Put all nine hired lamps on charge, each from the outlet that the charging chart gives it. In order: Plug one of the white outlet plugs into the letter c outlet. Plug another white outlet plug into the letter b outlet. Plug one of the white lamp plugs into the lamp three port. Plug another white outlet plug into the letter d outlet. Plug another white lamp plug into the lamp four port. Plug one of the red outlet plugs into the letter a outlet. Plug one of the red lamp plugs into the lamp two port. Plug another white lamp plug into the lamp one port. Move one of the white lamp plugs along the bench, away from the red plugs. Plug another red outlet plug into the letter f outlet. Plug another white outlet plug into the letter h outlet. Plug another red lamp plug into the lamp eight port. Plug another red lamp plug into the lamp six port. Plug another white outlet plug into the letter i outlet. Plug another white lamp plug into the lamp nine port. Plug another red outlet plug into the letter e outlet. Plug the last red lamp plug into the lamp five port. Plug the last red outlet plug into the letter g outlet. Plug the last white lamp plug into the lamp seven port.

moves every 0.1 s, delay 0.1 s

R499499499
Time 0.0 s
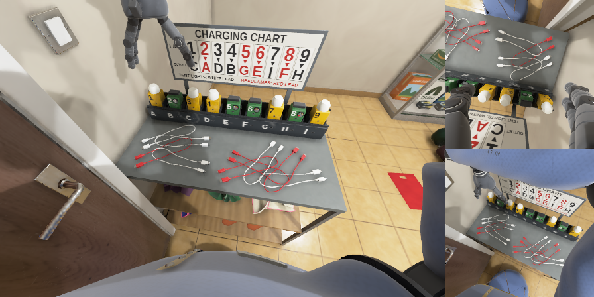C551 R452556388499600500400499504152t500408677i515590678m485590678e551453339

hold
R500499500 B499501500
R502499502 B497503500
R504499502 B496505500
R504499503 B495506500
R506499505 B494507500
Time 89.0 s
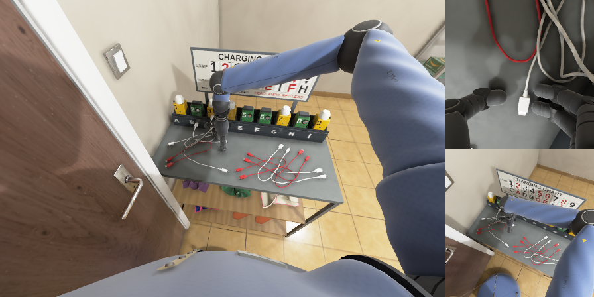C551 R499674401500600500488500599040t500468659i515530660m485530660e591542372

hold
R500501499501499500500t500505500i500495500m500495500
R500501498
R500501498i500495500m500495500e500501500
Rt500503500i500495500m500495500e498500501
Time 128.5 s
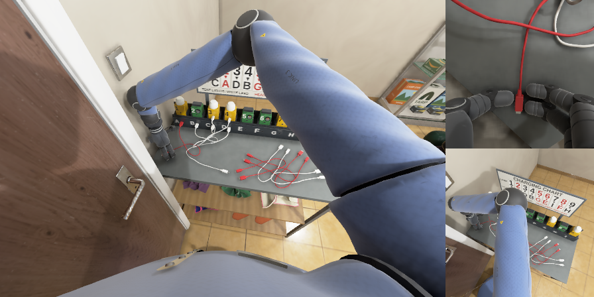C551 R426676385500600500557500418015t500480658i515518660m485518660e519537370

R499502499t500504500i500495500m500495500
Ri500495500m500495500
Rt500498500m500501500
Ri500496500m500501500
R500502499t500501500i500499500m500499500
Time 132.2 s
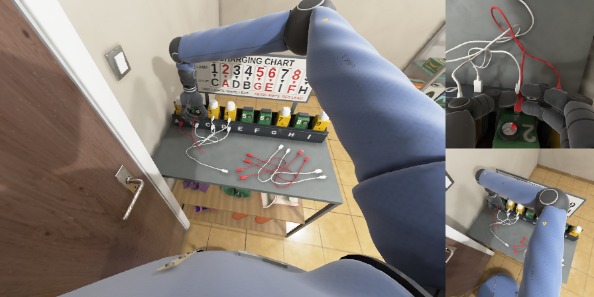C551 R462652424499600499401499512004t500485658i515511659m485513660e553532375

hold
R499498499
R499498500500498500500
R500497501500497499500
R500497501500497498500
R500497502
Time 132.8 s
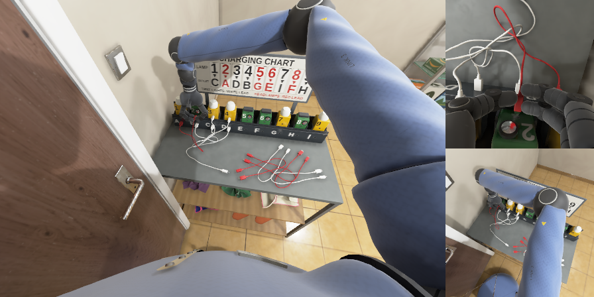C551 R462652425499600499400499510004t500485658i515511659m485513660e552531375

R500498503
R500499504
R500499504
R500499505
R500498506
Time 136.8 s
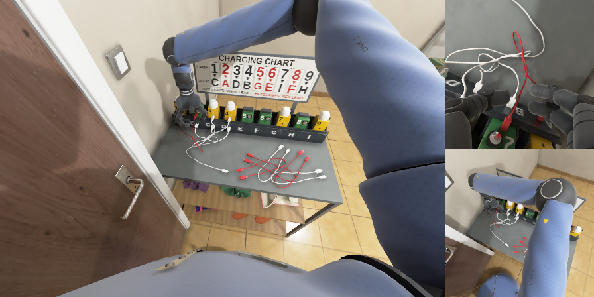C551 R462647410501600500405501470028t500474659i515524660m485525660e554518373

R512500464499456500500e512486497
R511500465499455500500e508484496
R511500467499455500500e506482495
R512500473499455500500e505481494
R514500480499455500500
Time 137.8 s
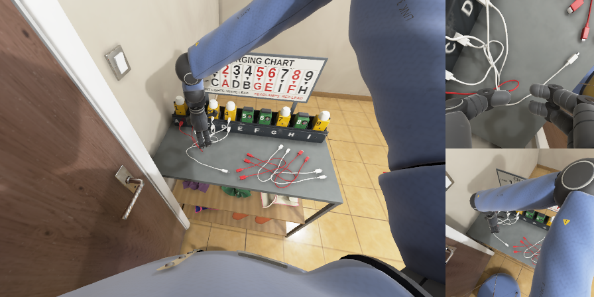C551 R476649384500600501542501409028t500474659i515524660m485525660e562499367

R514501486499455500500e502484493
R514501486500455500500
R514502484500454500500
R515502483500454500500
R514503482499455500500e499487494
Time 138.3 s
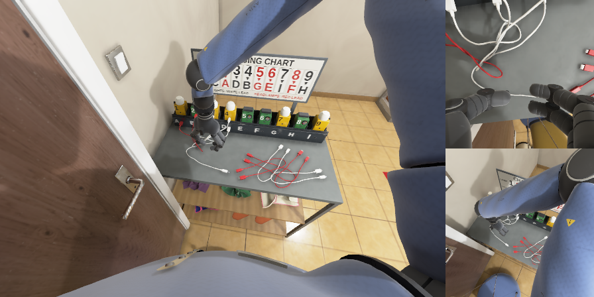C551 R484650376500600501598501481028t500474659i515524660m485525660e563488362

R514504481499455499500e496487494
R515506480500455499500e496490495
R515509479500455500500
R515511478499455500500e516513506
R514517480499456500500e536540517
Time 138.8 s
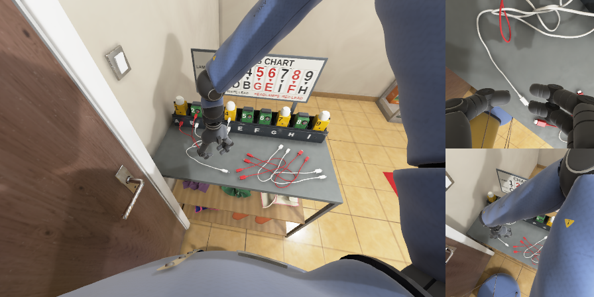C551 R493654366500600501579500562028t500474659i515524660m485525660e564485361

R512523483499459500500e541555521
R509526488500466500500e523546516
R504526490500475499500
R501522492500486499500
R501518494500495500500e505524506
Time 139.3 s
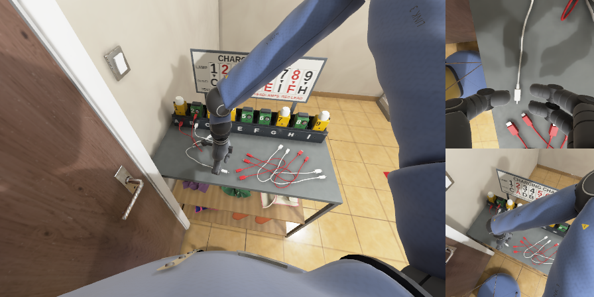C551 R497667358500600500528500596028t500474659i515524660m485525660e572504368

R501509497e511519504
Re507510502
hold
hold
R500505500501499499500t500504500i500496500m500496500
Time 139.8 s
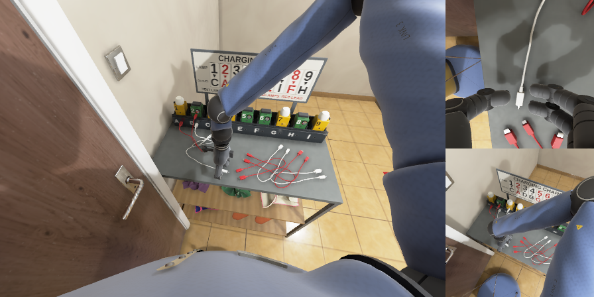C551 R498671358500600500526500597028t500474659i515524660m485525660e574509369

R501511501t500505500i500495500m500495500
R500511501m500495500
R500507500t500503499i500497499m500498499
Rt500501500i500499500m500499500
R499500499t500501499i500498499m500498499
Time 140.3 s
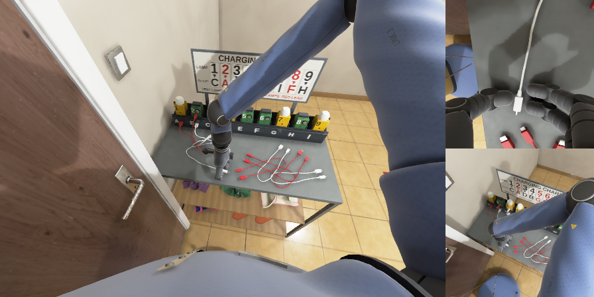C551 R499676358500600500525500597018t500479658i515519659m485520659e574512370

Rt500503498i500495499m500495499
Rt500504497i500495498m500495498
Rt500505498i500495498m500495498
Rt500509496i500492497m500492497
Rt500512495i500490496m500490496
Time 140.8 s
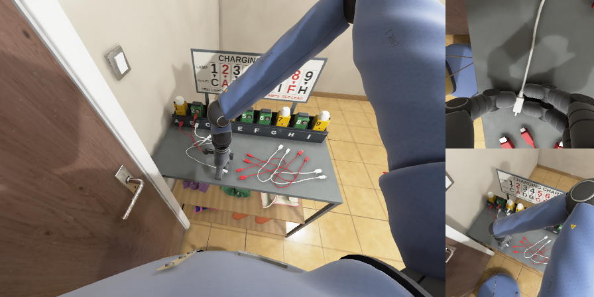C551 R499676358500600500525500597008t500484655i515514658m485515658e574513371

Rt500511495i500490496m500490496
R499497499t500512494i500490496m500488495
R499488500500501500500t500512494i500490496
R496478501500505500500t500513493m500487494
R488474508501517500500i500489495
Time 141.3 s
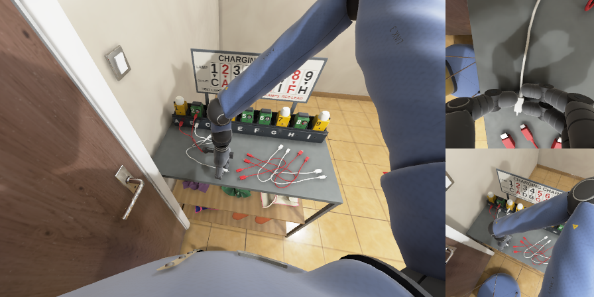C551 R498671359500600500528500596005t500486657i515511658m485514659e575509369

R479477515500529500500t500514493m500486494
R473482519500538500500e491500501
R472487520500542500500e489506503
R473489519500543500500t500515491i500488493m500485492e491510504
R475491518501543500500e490511504
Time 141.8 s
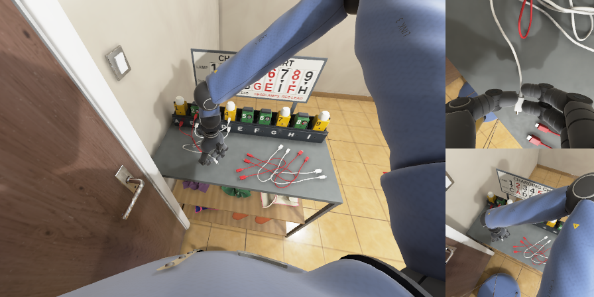C551 R486662369500600500583500556004t500486658i515511659m485514660e571509370

R477492516501543500500
R477493516501543500500
R478493516501544500500
R478494514501544500500
R478494513501544500500e490515504
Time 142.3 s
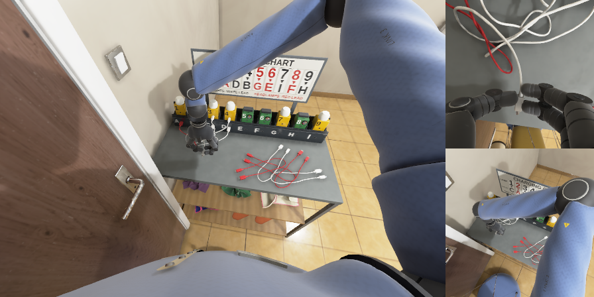C551 R474659378500600500597500477004t500486658i515511659m485514660e566517372

R478494513501544500500e488515504
R479494512501544500500e489516504
R479494512501544500500e490518504
R479496511501543500500e487517503
R479495511501544500500
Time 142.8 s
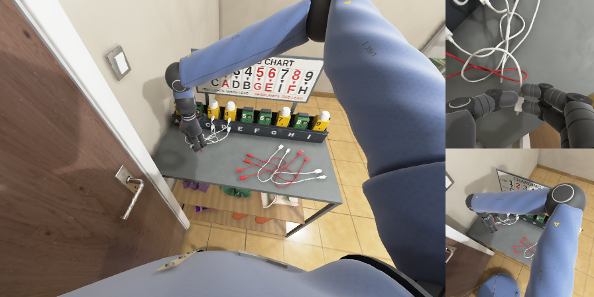C551 R465656384501600500556500417004t500486658i515511659m485514660e561523374

R478494509501544500500
R479495509500544500500e482506501
R479495509500544500500e477496499
R479494509501544500500e478499499
R478494509501544500500e477497498
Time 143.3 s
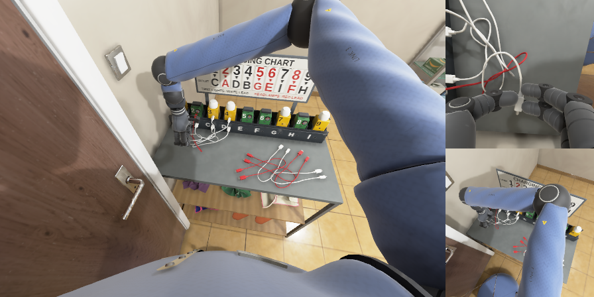C551 R454654390501600499476500403004t500486658i515511659m485514660e552527374

R479494512501544500500e479502499
R480494518500543500500e477499498
R482495525500542500500e478501498
R482494531501542500500e479510499
R483495534501542500500e480514499
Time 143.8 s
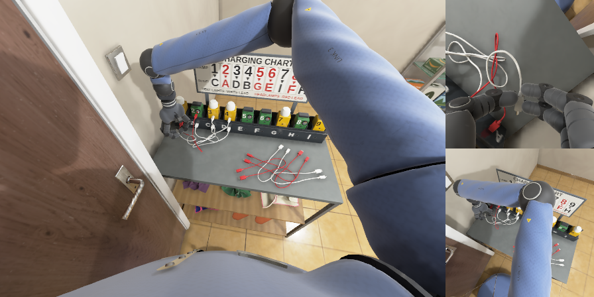C551 R442651402501600499409500458004t500486658i515511659m485514660e539528373

R488496537501539500500e478505497
R493497538501535500500e480505497
R496498537501524501500e482509498
R498501534501514501500
R499502526501506500500
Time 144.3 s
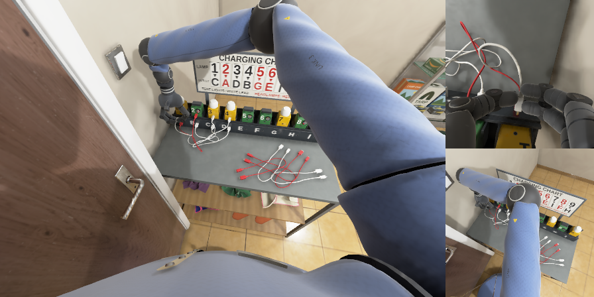C551 R439650423500600498401500511004t500486658i515511659m485514660e529531372

R500502518
R499500509
hold
R500498499
hold
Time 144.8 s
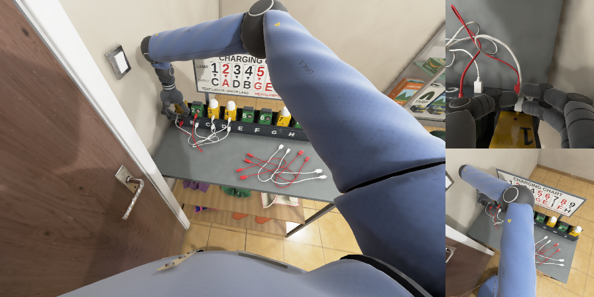C551 R439651428500600499401500512004t500486658i515511659m485514660e525532371

hold
hold
hold
R501499499
hold
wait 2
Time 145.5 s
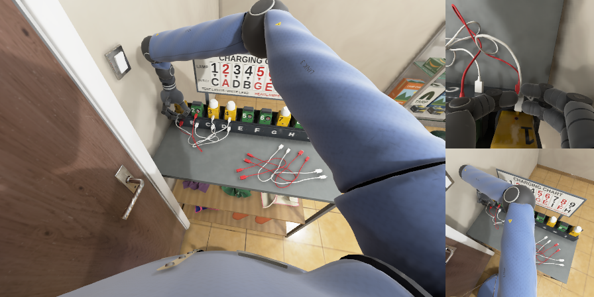C551 R439651428500600499401500512004t500486658i515511659m485514660e526532371

R500499499500499500500
R501498501501497500500
R502498503501497500500
R502499503500498500500
R501499503
R501499504
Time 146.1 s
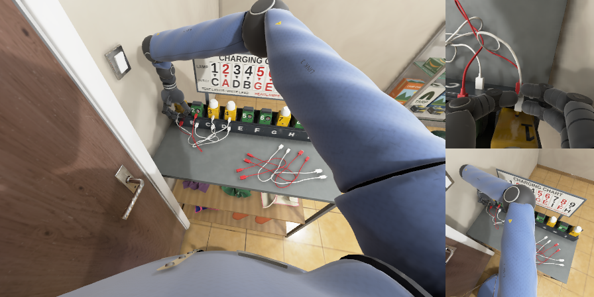C551 R439651429500600499400500509004t500486658i515511659m485514660e526532371

R501499504
R501499504
R501499505
R502499507
R502499508
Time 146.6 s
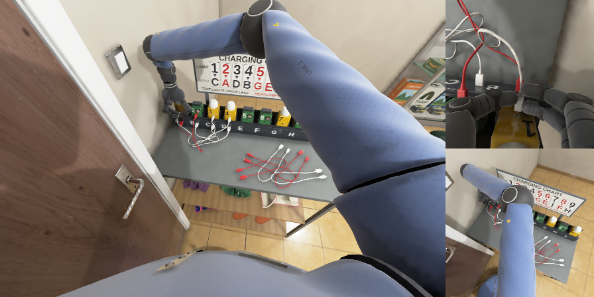C551 R440651431500600499400500508004t500486658i515511660m485514660e525532371

R502499507
R502499507
R500499499
hold
hold
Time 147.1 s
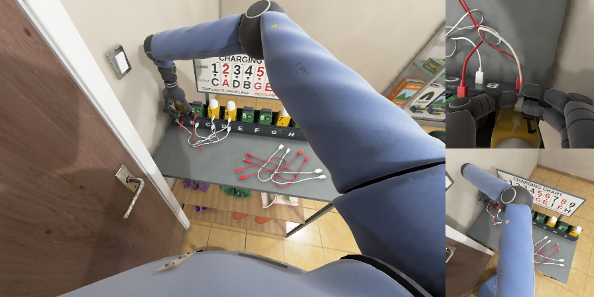C551 R440651433500600500400500508004t500486658i515511660m485514660e525533372

hold
hold
hold
R500499498
R500499497
hold
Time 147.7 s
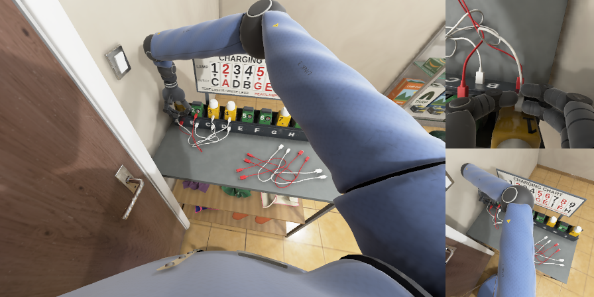C551 R440651432500600500400500508004t500486658i515511660m485514660e525532371

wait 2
Rt500513492i500490494m500487493
Rt500503497i500499498m500496497
Rt500492501i500510500m500507499
Rt500488501i500514501m500510500
Rt500487501i500513501m500511500
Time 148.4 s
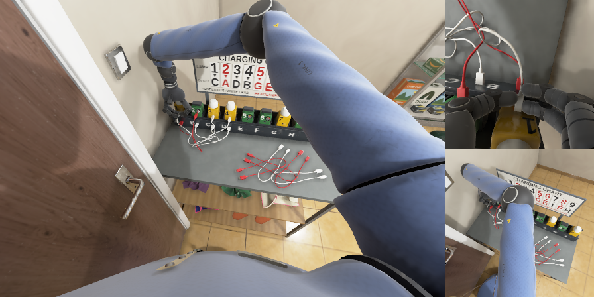C551 R440651432500600499400500508011t500482658i515515659m485517659e525532371

Rt500493500i500507500m500506500
Rt500498500i500502500m500502500
Rt500501500
hold
hold
R500496493
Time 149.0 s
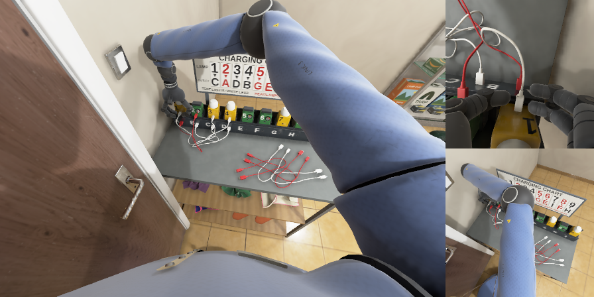C551 R440651432500600499400500508028t500474659i515525660m485525660e525532371

R500492483
R502487471
R503482461500501500500e522485502
R514483458500503500500e528475501
R531489461499504500500e541477502
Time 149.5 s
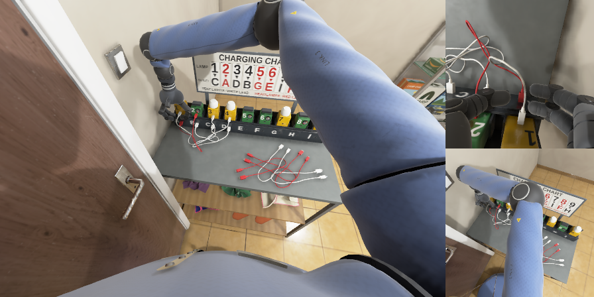C551 R441645418500600500400500509028t500474659i515525660m485525660e533527372

R546495466499504500500e553486503
R551500471499505500500e557496503
R553501475498505500500e557500501
R555501480498505500500e556502499
R556502483499506500500e557501496
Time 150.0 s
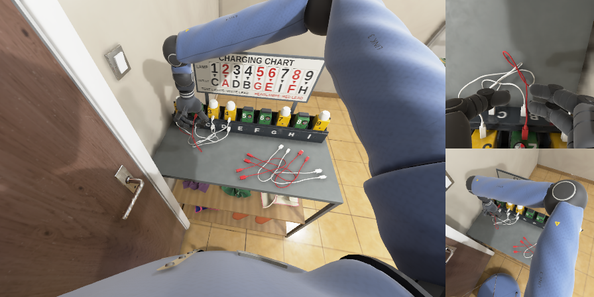C551 R469644402499600501402499519028t500474659i515525660m485525660e567519373

R557502484499506499500
R557502485499506499500
R556503485499507499500e555502489
R556503485499507499500e553502487
R556503485499507499500e552504485
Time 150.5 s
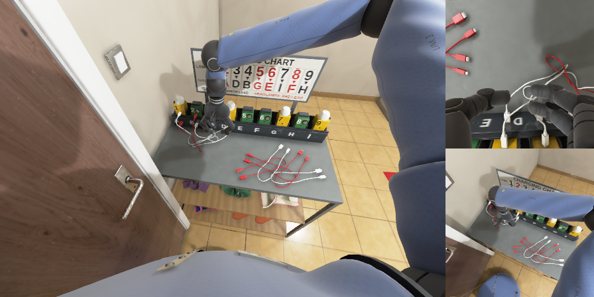C551 R497645394499600501404499530028t500474659i515525660m485525660e591519369

R556503485499507500500e552504482
R556503485499506500500e552503479
R555503485500506499500e552503477
R555505484500507499500e551506475
R555505485499507499500e550506473
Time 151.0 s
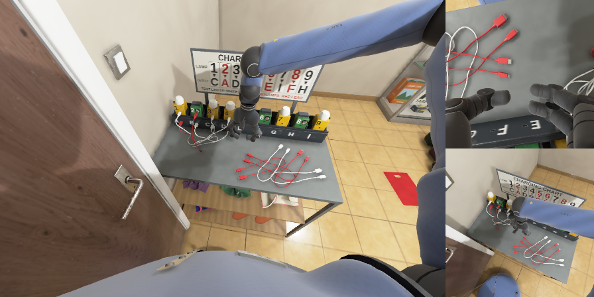C551 R527648387499600501409499541028t500474659i515525660m485525660e620520358

R555505485499506499500e550505470
R555506485500505499500e548507468
R555508485500505499500e547510466
R554509487500505500500e544510464
R554512489500505500500e540512464
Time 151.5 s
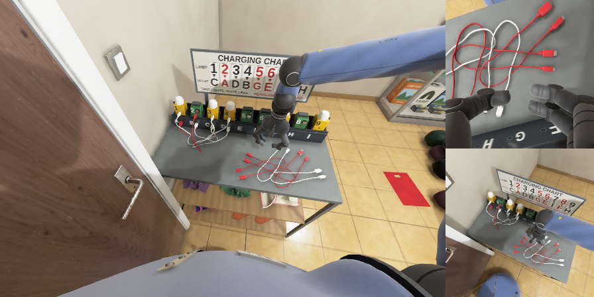C551 R561653378499600500414499552028t500474659i515525660m485525660e651524337

R550516497500504499500e536520468
R544521507500504499500
R533525515
R521527516500502499500
R511525512
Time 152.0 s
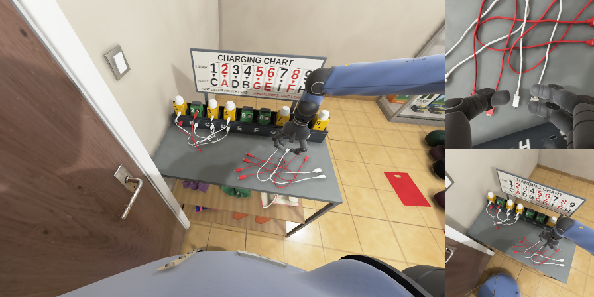C551 R582665382499600500418500557028t500474659i515525660m485525660e662534328

R506518509
R503510505501500500500
R501503502
hold
hold
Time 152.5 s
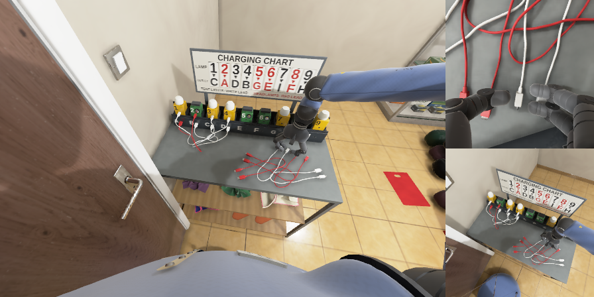C551 R584671385499600500418500557028t500474659i515525660m485525660e662537328

hold
hold
hold
R498498499
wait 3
R500502500t500505500i500495500m500495500
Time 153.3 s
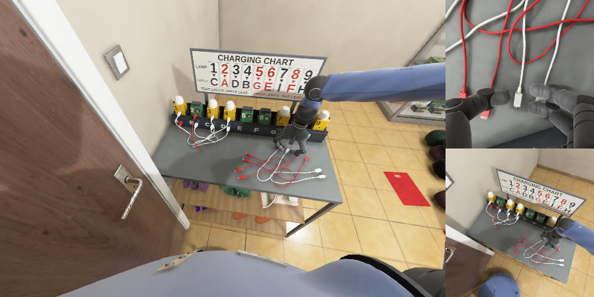C551 R584671385500600500418500557028t500474659i515525660m485525660e662537328

R500505500
R500505500t500499500i500499500m500500501
R500503499t500503499i500497499m500498499
R502501496t500501500i500498500m500498500
R505500493t500503499i500497499m500497499e504500495
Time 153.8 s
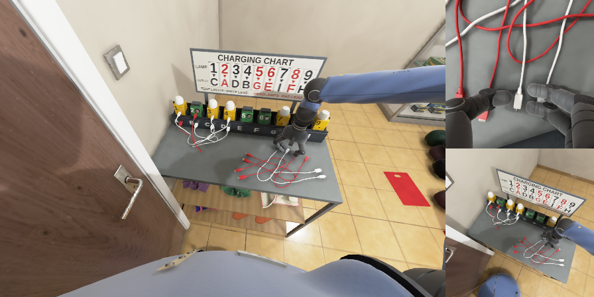C551 R585674385500600500418500557019t500478658i515520660m485520659e662539328

R507499493t500506497i500493498m500493498
R507498493t500508496i500492497m500492497
R507499493t500499501i500502501m500502501
R506500494
R501502497t500495503
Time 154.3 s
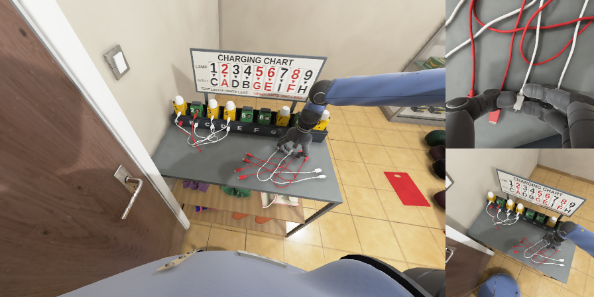C551 R588674382499600500418499557011t500483657i515516659m485516658e665538325

R497503501m500502501
R496502502
hold
hold
hold
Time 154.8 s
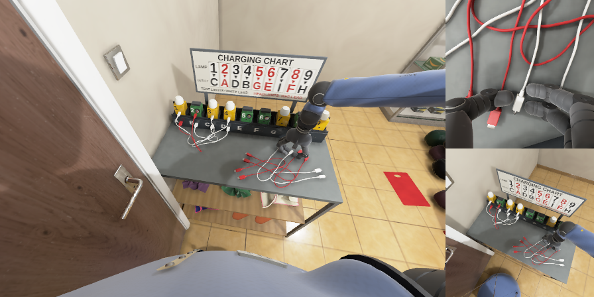C551 R588675382500600500418500557018t500479658i515519660m485519660e665539325

Rt500506500i500495500m500495500
hold
Ri500495500m500495500
Rt500504500i500495500m500495500
Rt500498500i500495500m500499500
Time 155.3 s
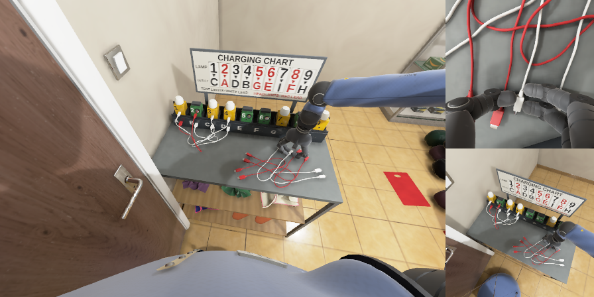C551 R588675382500600500418500557008t500484659i515514660m485514660e664539325

Ri500495500m500501500
Ri500494500
Ri500494500
Ri500495500
Rt500506498i500496498m500495498
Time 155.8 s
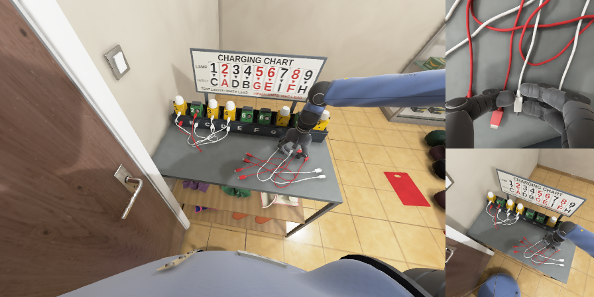C551 R588675383499600500418500557008t500481658i515508661m485515660e665539325

Rt500512494i500492494m500490495
Rt500517491i500488492m500486493
R500494499
R500484498
R499476490500505499500t500513493i500489494
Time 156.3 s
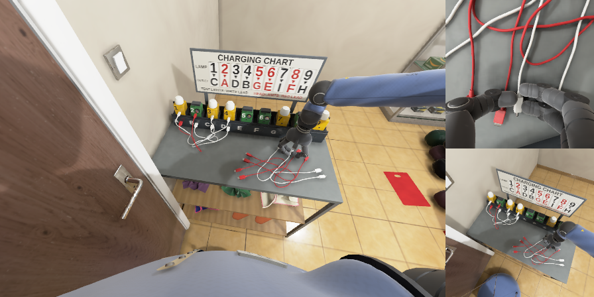C551 R588672382499600500418499557003t500485657i515508660m485514660e665538324

R499473476500514499500t500510495i500491495m500490495e511489485
R500478465500522500500t500511495m500489495e516493478
R500486456500529500500t500513493i500489493m500488494e518500475
R500493453499533500500t500514492i500487493m500486493e518506475
R500495454499535500500t500515491i500487492m500485492e517505476
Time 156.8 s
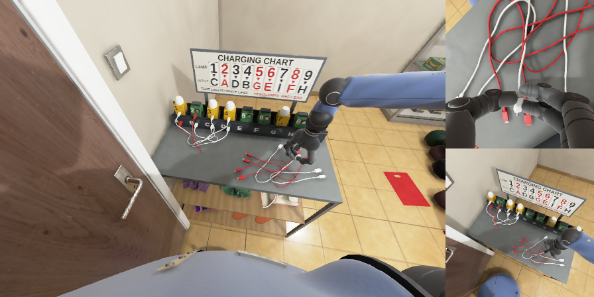C551 R588663366500600501444499583003t500485658i515508660m485514661e671535316

R500497454499535500500
R500500453499534500500i500486492
R503504454499532500500
R506509457499528500500e515511473
R509516467499521500500e513511476
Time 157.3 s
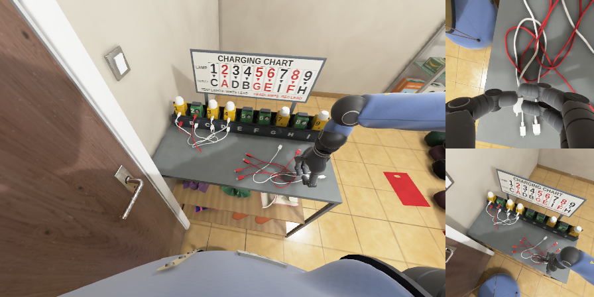C551 R590665340500600500508500600003t500485658i515508660m485513661e681540301

R512521483500512500500
R514520493500505500500
R513515496
R508508497
R503502498t500512493i500489493m500488493
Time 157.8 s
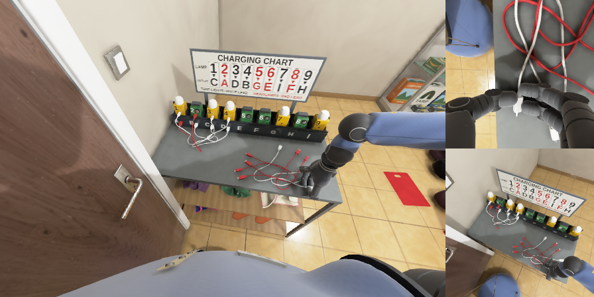C551 R596674335500600500520500598003t500485658i515508660m485513661e684545294

R500499498t500511494i500490494m500489494
hold
hold
hold
hold
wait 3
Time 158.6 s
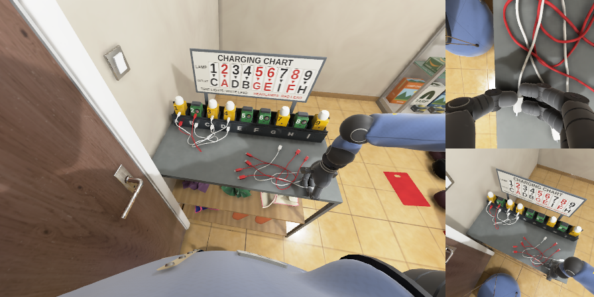C551 R597674335500600500520500598003t500485658i515508660m485513661e685546293

hold
hold
Ri500491495m500490495
Rt500504497i500498497m500496497
Rt500493501i500510499m500506498
Rt500487501i500513499m500512499
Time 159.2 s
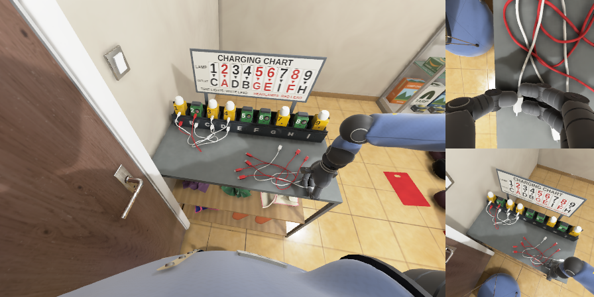C551 R597674335500600500520500598003t500485658i515508661m485514661e685546293

Rt500486502i500518500m500513500
Rt500492501i500512501m500509501
hold
Rm500501500
hold
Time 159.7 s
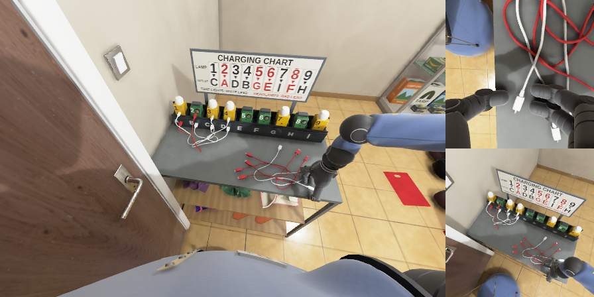C551 R597675334500600500520500598033t500471659i515527660m485527660e685546293

hold
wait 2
R499496499
R499486499
R499473500500498500500
R499459503500491500500e503482490
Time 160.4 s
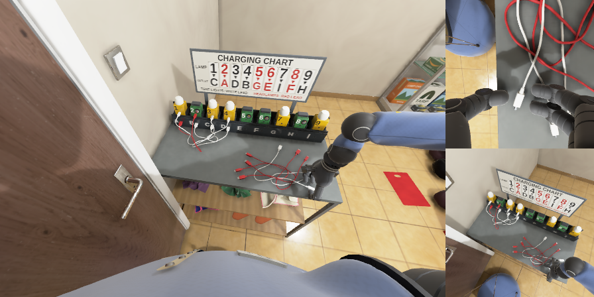C551 R597669334500600501518500598033t500471659i515527660m485527660e686544291

R499452510500484499500
R499458526499477499500
R499470542499472500500
R499483553499469500500e488486525
R499493555500468499500e484489531
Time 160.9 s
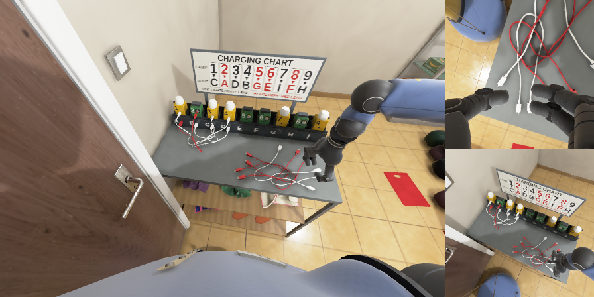C551 R597651351500600500475500597033t500471659i515527660m485527660e682534297

R498500555500467499500e482492533
R499507553501468500500e481497531
R499517548501471500500
R499527540501475500500
R500533526501482500500
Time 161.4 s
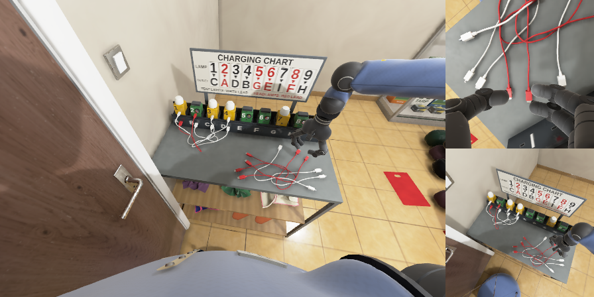C551 R597658378500600499427501568033t500471659i515527660m485527660e672532314

R500532514502489500500
R500526506502495500500
R499518503e496508506
R498508501e498503503
hold
